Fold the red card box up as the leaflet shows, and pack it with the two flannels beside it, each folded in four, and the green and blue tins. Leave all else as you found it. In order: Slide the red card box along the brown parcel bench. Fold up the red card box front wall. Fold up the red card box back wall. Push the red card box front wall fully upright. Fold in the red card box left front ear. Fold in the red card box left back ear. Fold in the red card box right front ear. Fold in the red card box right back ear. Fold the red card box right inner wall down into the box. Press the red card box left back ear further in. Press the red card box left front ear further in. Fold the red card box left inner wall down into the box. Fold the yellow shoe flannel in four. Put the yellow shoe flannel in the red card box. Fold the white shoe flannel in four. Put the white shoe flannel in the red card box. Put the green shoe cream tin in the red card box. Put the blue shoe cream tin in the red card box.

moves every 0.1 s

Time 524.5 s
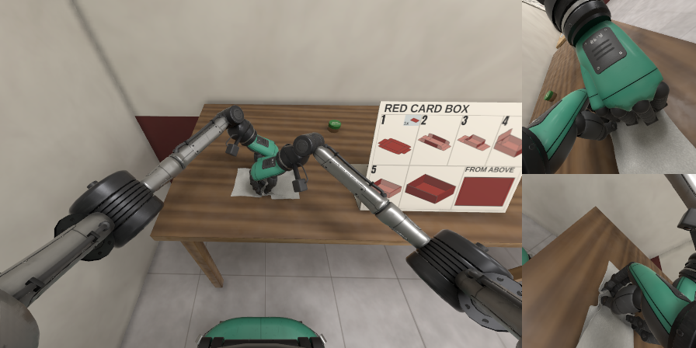C548 R500620342498600508401498510000t516538625i523554626m506551627r488547622l473549610e577584275 L503621363500600501400500504000t516462625i517447626m504449626r488453622l472451609e443567293 E500542

hold
R501502499 L499501501
R500497499 L499496500
R500492500 L499491500
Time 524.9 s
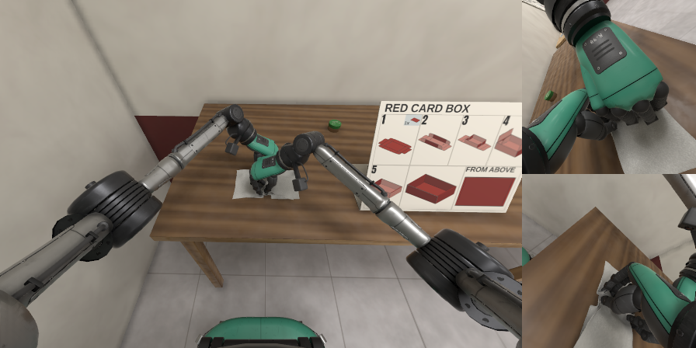C548 R500619342499600507401498510000t516538625i523553626m506551627r488547622l473549610e577584274 L503620362500600500400500504000t516461625i517447626m505449626r488453622l472451609e442567292 E500542

R500488500 L499487500
R500485500 L500485500
R501484500500500499500 L501484499501500500500
R501483500 L501483500
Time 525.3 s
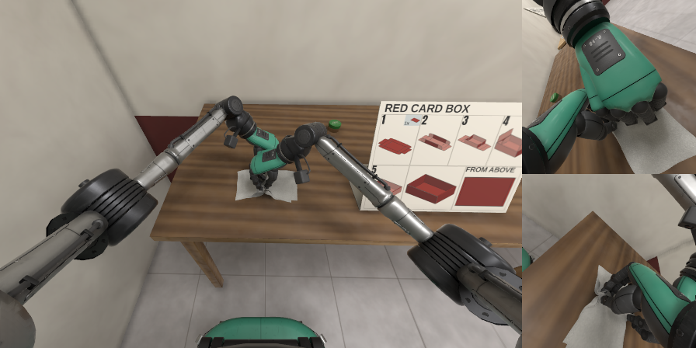C548 R500614342499600508401499510000t516538625i523553626m506551627r488547622l473549610e578582276 L503614362500600501400500504000t516461625i516447626m505449626r488453622l472451609e440566293 E500542

R500483500500500499500 L500483500
R500482499500500499500 L500482500501500500500
R500482499500500499500 L501482499
R500482499501500499500 L500481499501499500500
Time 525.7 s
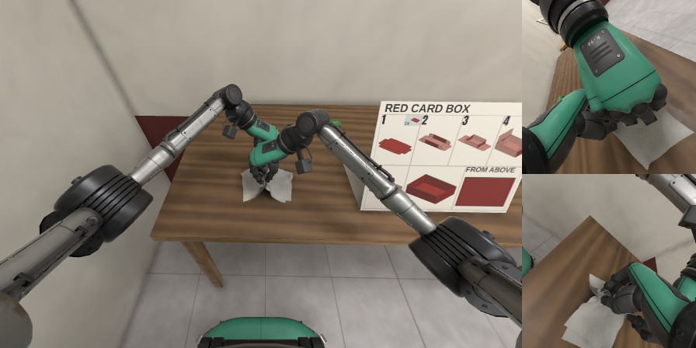C548 R501605342501600508400500510000t516538625i523553626m506551627r488547622l473549610e578580278 L503606362500600503400500504000t516461625i516447626m505449626r488453622l472451609e439565293 E500542

R500481499501499499500 L500481499
R500481499 L499481499500499499500
R499482499501499500500 L499482499500499499500
R499482498501499500500 L499483499500498500500
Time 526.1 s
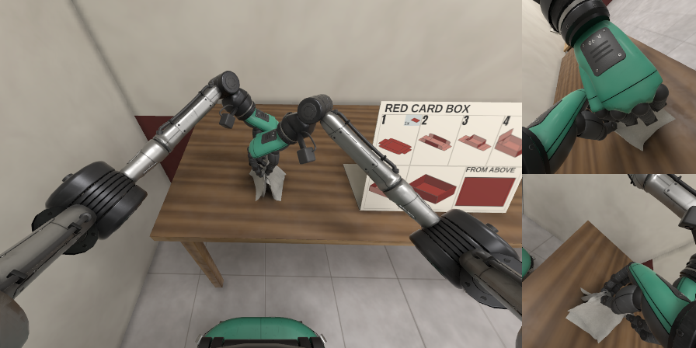C548 R501597341502600510400501508000t516538625i523553626m506551627r488547622l473549610e578578280 L503598361501600503400501502000t516461625i516447626m505449626r488453622l472451609e437564294 E500542

R500483498501499500500 L499483498
R500483498500499500500 L498483498501499500500
R499484498500498500500 L498484498501499500500
R499486498 L499485498
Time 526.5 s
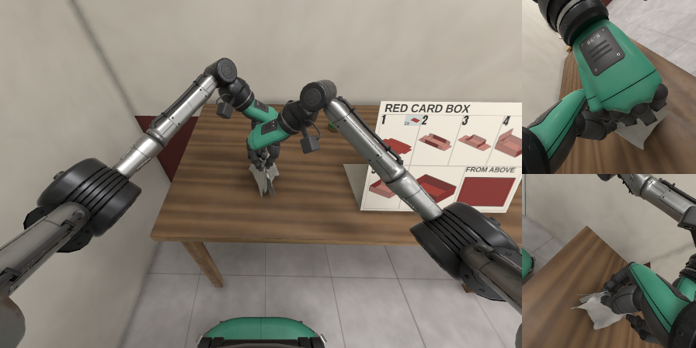C548 R500590340501599510400501506000t516538625i523553626m506551627r488547622l473549610e578575282 L502591361500600504400500500000t516461625i516447626m505449626r488453622l472451609e435562294 E500542

R499487498501499500500 L499487499500499500500
R499488499 L499488499
R500489499 L498490498501499500500
R500494499 L499494499
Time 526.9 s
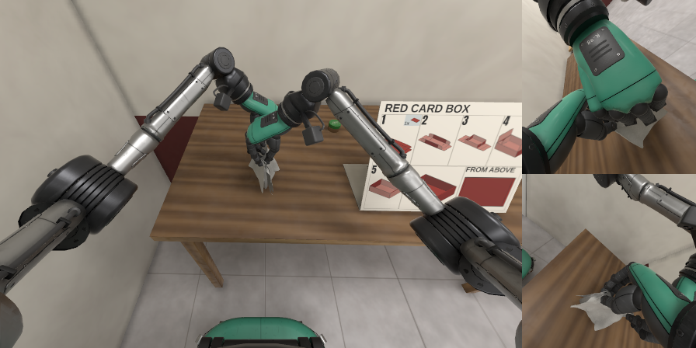C548 R500585340501599511400501506000t516538625i523553626m506551627r488547622l473549610e577574284 L502586360500600505400500499000t516461625i516447626m505449626r488453622l472451609e434561295 E500542

hold
L500500500
hold
hold
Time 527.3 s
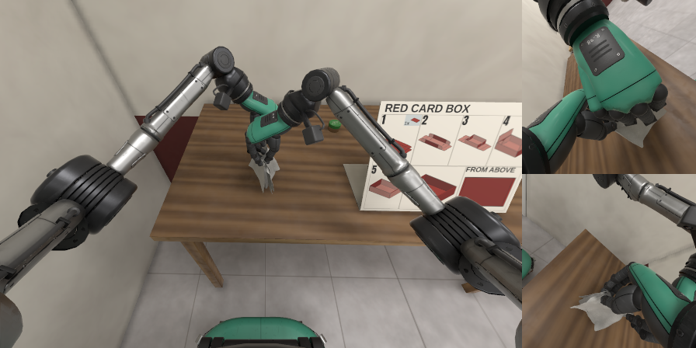C548 R500585340501599511400501506000t516538625i523553626m506551627r488547622l473549610e577573284 L502586360500600505400500499000t516461625i516447626m505449626r488453622l472451609e433561295 E500542

R500493497500499500500 L499493497
R499487494 L499487494500499500500
R499483491500499500500 L499483491
R499482489500498500500 L498483489499499500500e491496500
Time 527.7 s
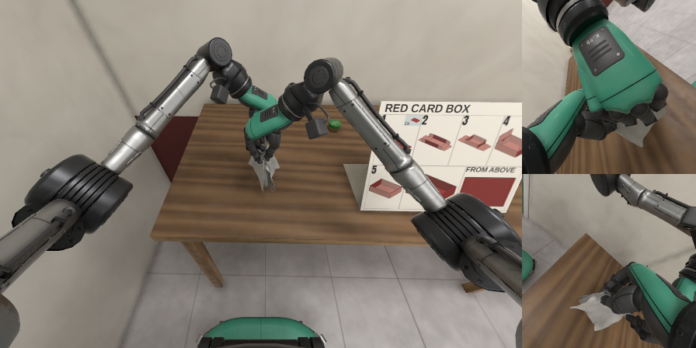C548 R500580337501599511400501504000t516538625i523553626m506551627r488547622l473549610e578572285 L501580357500600505400500498000t516461625i516447626m505449626r488453622l472451609e432561294 E500542

R499482488 L497482488499498500500
R499482486500499500500 L497482487500498500500
R498483484500499500500 L498483485
R498485483501498500500 L498485483500499500500
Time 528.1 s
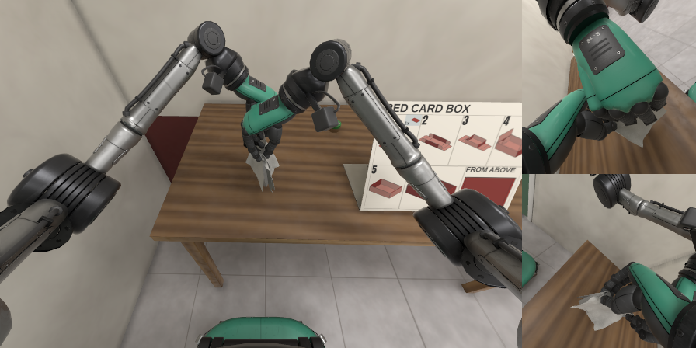C548 R499572331501599512400501502000t516538625i523553626m506551627r488547622l473549610e578571286 L500573351500600505400500495000t516461625i516447626m505449626r488453622l472451609e427560294 E500542

R498486482501498500500 L497486481500498500500
R498487480 L497487481500498500500
R498489480501499500500 L497489481500499500500
R498491481501498500500 L497491481500499500500
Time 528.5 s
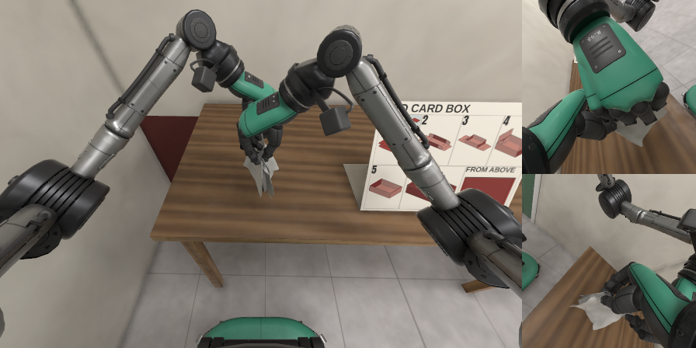C548 R499567323501599514400501500000t516539625i523553626m506551627r488547622l473549610e579570285 L499568343500600506400501493000t516461625i516447626m505449626r488453622l472451609e423561292 E500542

R499493482 L498493482501499500500
R499495485500499500500 L499495485
R499497491 L499497491
hold
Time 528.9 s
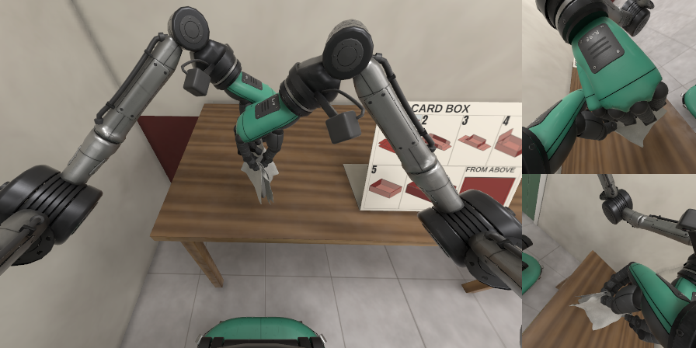C548 R498565318500599514400501498000t516539625i523553626m506551627r488547622l473549610e579570285 L498566338500600507400501492000t516461625i516447626m505449626r488453622l472451609e420562291 E500542

R500500500500500500500
hold
hold
B500499500
B499496500
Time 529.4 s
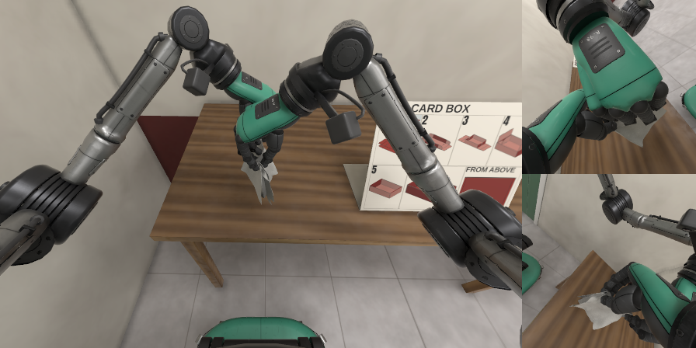C548 R498565318500599515400501498000t516539625i523553626m506551627r488547622l473549610e580570285 L498566338500600507400501492000t516461625i516447626m505449626r488453622l472451609e420562291 E500542

B499493501
B499491502
L502500500 B498488502
B497485502
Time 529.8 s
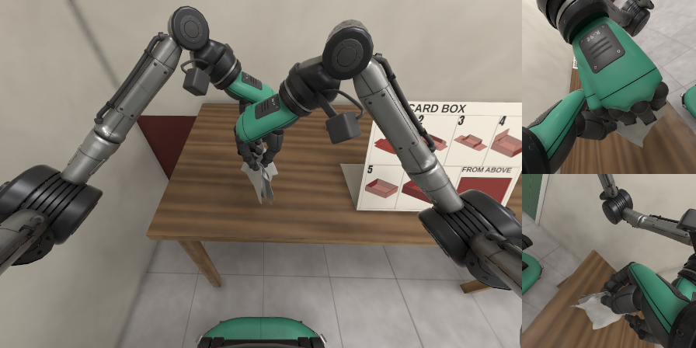C548 R498566318500599514400501498000t516539625i523553626m506551627r488547622l473549610e580570285 L498566338500600507400501492000t516461625i516447626m505449626r488453622l472451609e420562291 E500542

B497482502
B497479502
B497477503
B496474503
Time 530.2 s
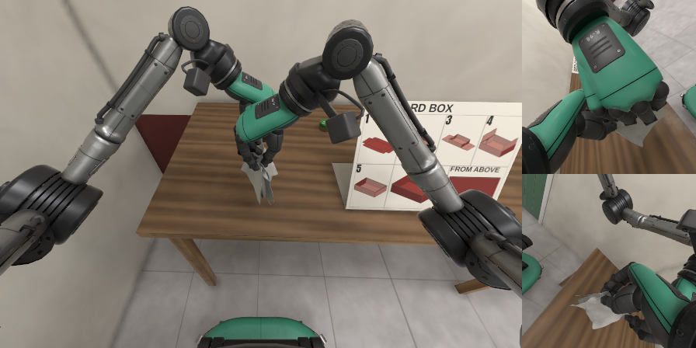C548 R498565318500599515400501498000t516539625i523553626m506551627r488547622l473549610e580570285 L498566338500600507400501492000t516461625i516447626m505449626r488453622l472451609e420562291 E500542

B496471504
B495469504
B495467504
B494464504
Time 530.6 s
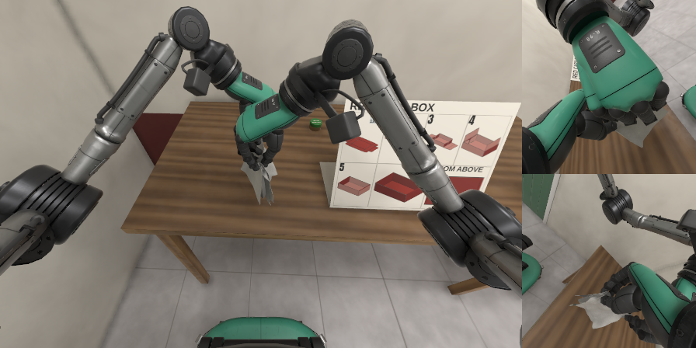C548 R498565318500599514400501498000t516539625i523553626m506551627r488547622l473549610e580570285 L498566338500600507400501492000t516461625i516447626m505449626r488453622l472451609e420562291 E500542

B494462505
B494460505
B494458505
B493455506
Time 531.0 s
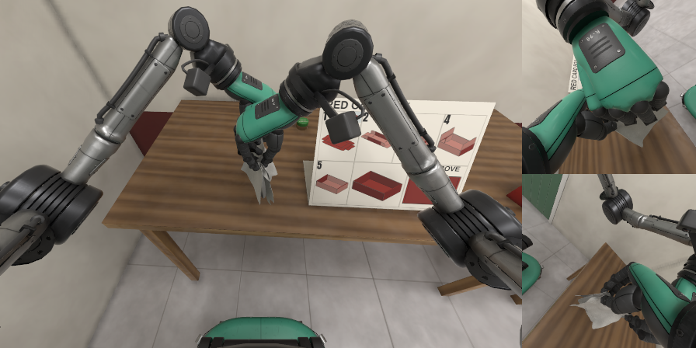C548 R498565318500599515400501498000t516539625i523553626m506551627r488547622l473549610e582570285 L498566338500600507400501492000t516461625i516447626m505449626r488453622l472451609e423562290 E500542

B493453506
B493451506
B493450506
B492448507
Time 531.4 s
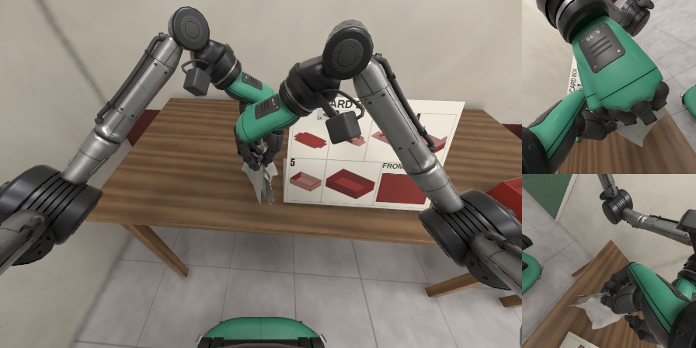C548 R498565318500599515400501498000t516539625i523553626m506551627r488547622l473549610e579570285 L498566338500600507400501492000t516461625i516447626m505449626r488453622l472451609e420562291 E500542

B492447507
B492445507
B492444507
B491442508
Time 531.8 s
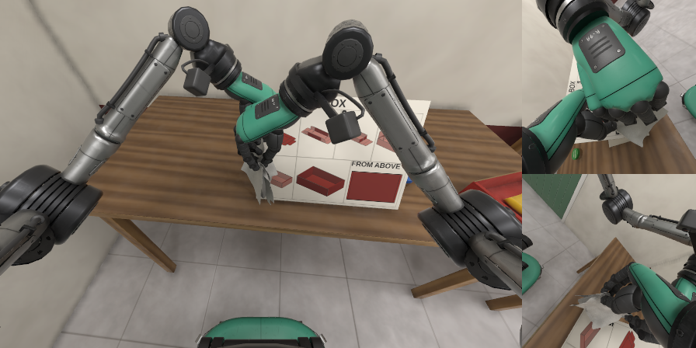C548 R498565318500599515400501498000t516539625i523553626m506551627r488547622l473549610e580570285 L498566338500600507400501492000t516461625i516447626m505449626r488453622l472451609e420562291 E500542

B491441508
B491440507
B491440507
B491439508
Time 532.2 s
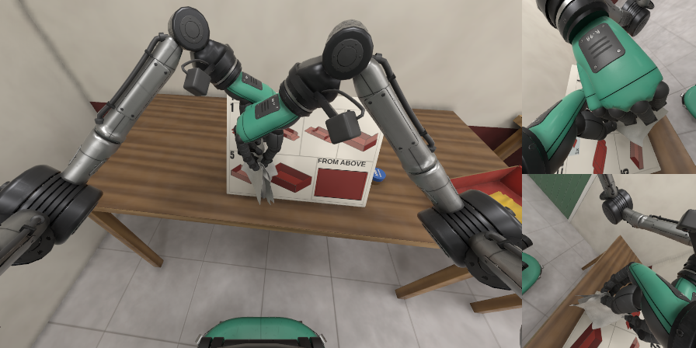C548 R498565318500599515400501498000t516539625i523553626m506551627r488547622l473549610e579570285 L498566338500600507400501492000t516461625i516447626m505449626r488453622l472451609e420562291 E500542

B491438508
B491437508
B491437508
B491437508
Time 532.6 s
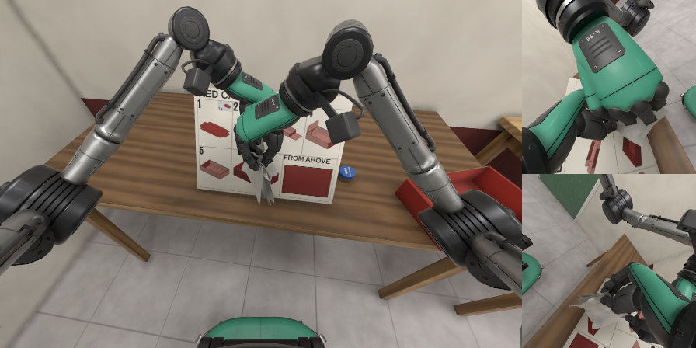C548 R498565318500599515400501498000t516539625i523553626m506551627r488547622l473549610e579570285 L498566338500600507400501492000t516461625i516447626m505449626r488453622l472451609e420562291 E500542

B490437508
B490437508
B491437508
B491438508
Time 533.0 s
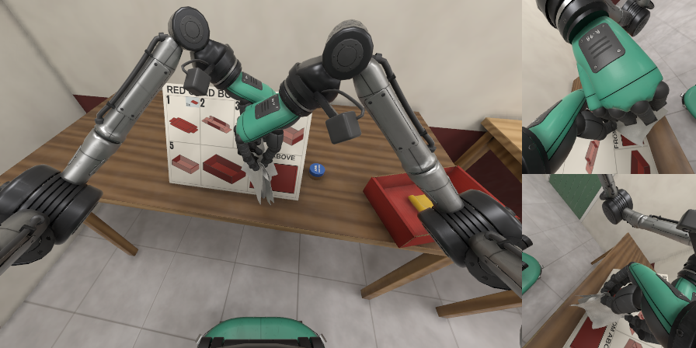C548 R498565318500599515400501498000t516539625i523553626m506551627r488547622l473549610e580570285 L498566338500600507400501492000t516461625i516447626m505449626r488453622l472451609e420562291 E500542

B491438508
B491438508
B491439508
B491440507
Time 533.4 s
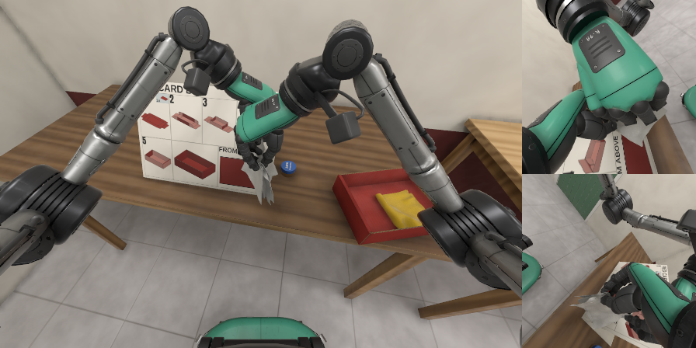C548 R498565318500599515400501498000t516539625i523553626m506551627r488547622l473549610e579570285 L498566338500600507400501492000t516461625i516447626m505449626r488453622l472451609e420562291 E500542

B491441507
B491442507
B491443507
B492444507
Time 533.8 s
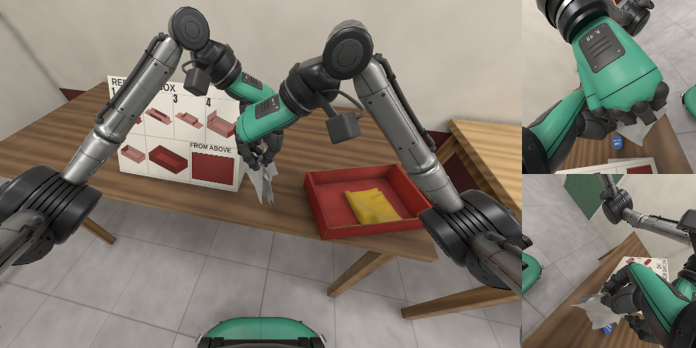C548 R498565318500599515400501498000t516539625i523553626m506551627r488547622l473549610e582570285 L498566338500600507400501492000t516461625i516447626m505449626r488453622l472451609e423562290 E500542

B492446507
B492448507
B492449507
B493450506
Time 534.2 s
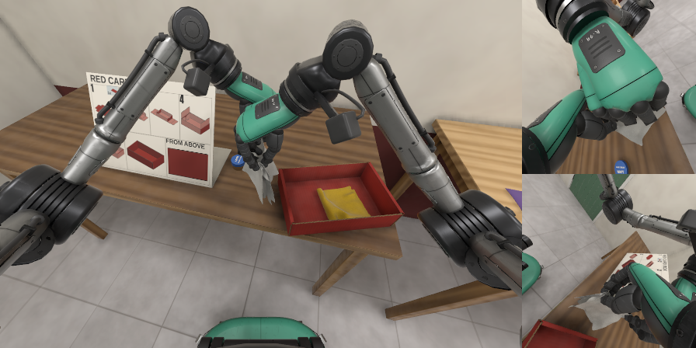C548 R498565318500599515400501498000t516539625i523553626m506551627r488547622l473549610e579570285 L498566338500600507400501492000t516461625i516447626m505449626r488453622l472451609e420562291 E500542

B493452506
B493455506
B493457506
B494458505
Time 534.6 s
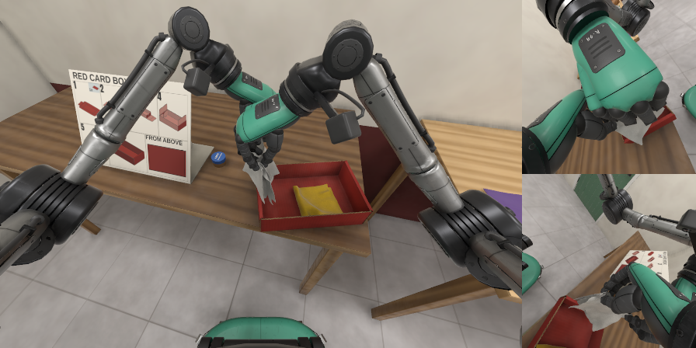C548 R498565318500599515400501498000t516539625i523553626m506551627r488547622l473549610e579570285 L498566338500600507400500492000t516461625i516447626m505449626r488453622l472451609e420562291 E500542

B494460505
B494463505
B495466504
B495468504
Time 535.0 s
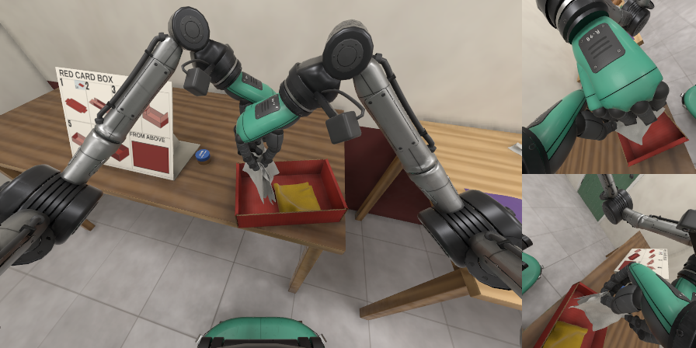C548 R498565318500599515400500498000t516539625i523553626m506551627r488547622l473549610e579570285 L498566338500600507400500492000t516461625i516447626m505449626r488453622l472451609e420562291 E500542

B496470504
B496473504
B496475503
B496478502
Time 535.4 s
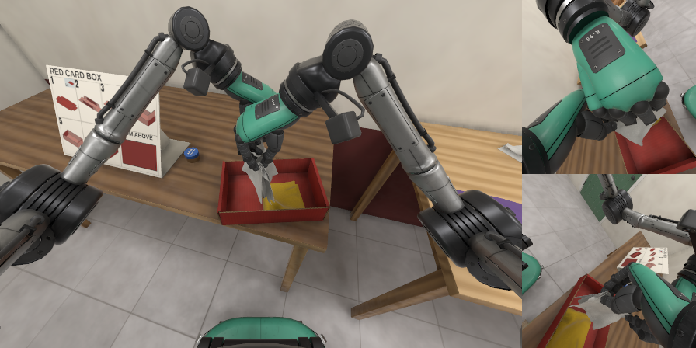C548 R498565318500599515400501498000t516539625i523553626m506551627r488547622l473549610e580570285 L498566338500600507400500492000t516461625i516447626m505449626r488453622l472451609e421562290 E500542

B497481502
B498484502
B498486502
R499500500 B498489501
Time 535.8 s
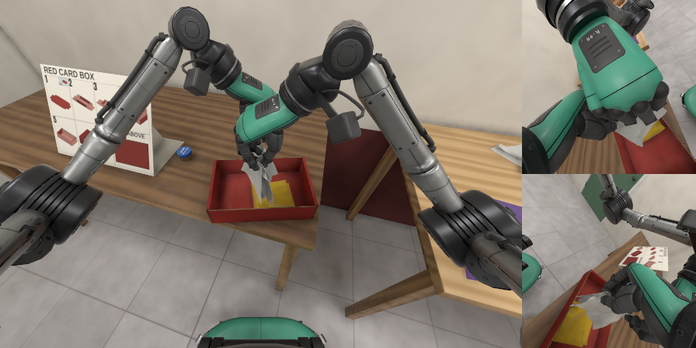C548 R498565318500599515400501498000t516539625i523553626m506551627r488547622l473549610e579570285 L498566338500600507400501492000t516461625i516447626m505449626r488453622l472451609e420562291 E500542

B499492501
B499495501
hold
hold
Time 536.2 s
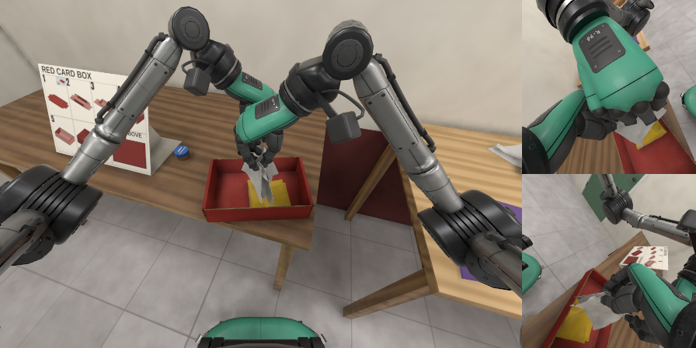C548 R498565318500599515400501498000t516539625i523553626m506551627r488547622l473549610e579570285 L498566338500600507400500492000t516461625i516447626m505449626r488453622l472451609e420562291 E500542

hold
hold
hold
hold
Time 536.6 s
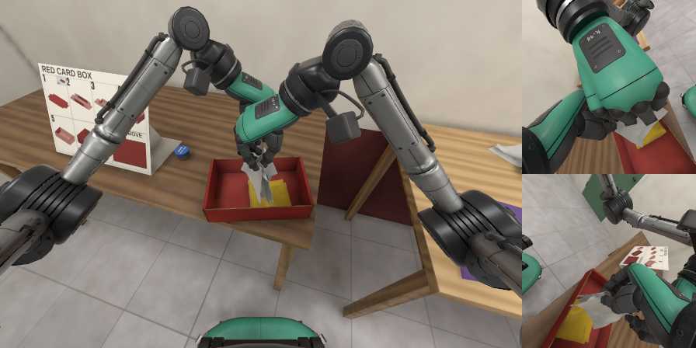C548 R498566318500599514400501498000t516539625i523553626m506551627r488547622l473549610e579570285 L498566338500600507400501492000t516461625i516447626m505449626r488453622l472451609e420562291 E500542

hold
hold
hold
hold
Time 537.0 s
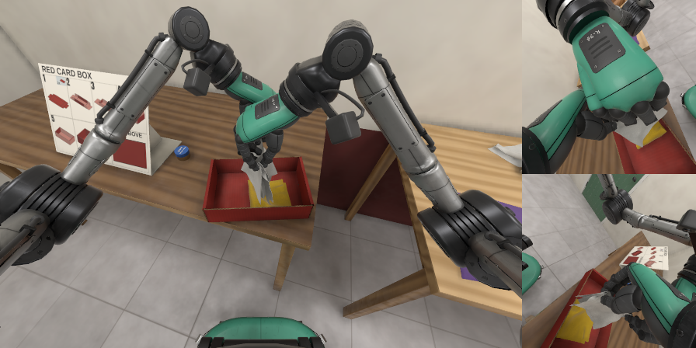C548 R498565318500599515400501498000t516539625i523553626m506551627r488547622l473549610e579570285 L498566338500600507400501492000t516461625i516447626m505449626r488453622l472451609e420562291 E500542

hold
R509500505 L509500505
R518501510 L518501510500499500500
R524502513499499500500 L524502513500498500500
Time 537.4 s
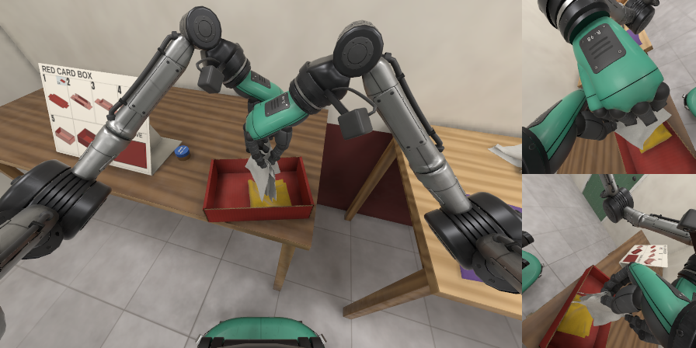C548 R503566320500599514400501498000t516539625i523553626m506551627r488547622l473549610e582570284 L503567341500600507400501491000t516461625i516447626m505449626r488453622l472451609e424561292 E500542

R527502514 L527502513500498500500
R529503514499499500500 L529502513500498500500
R530504513 L530504512500498500500
R533505512499499500500 L533505511500498500500
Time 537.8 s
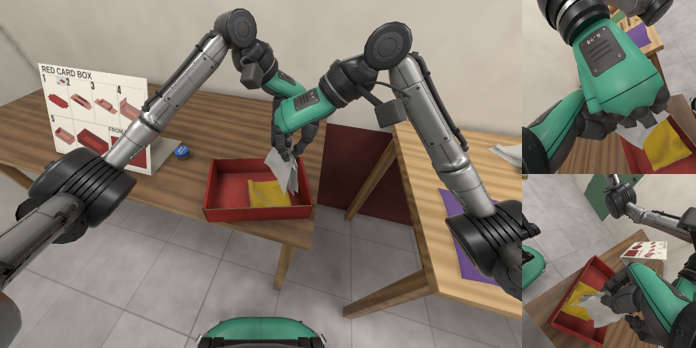C548 R514567326500599513400500497000t516539625i523553626m506551627r488547622l473549610e588570281 L514568346500600506401500489000t516461625i516447626m505449626r488453622l472451609e434558296 E500542

R535506509 L535505509500498500500
R538506506499499500500 L537505506500498500500
R539507504 L539506504
R540508503 L541508502e529490502
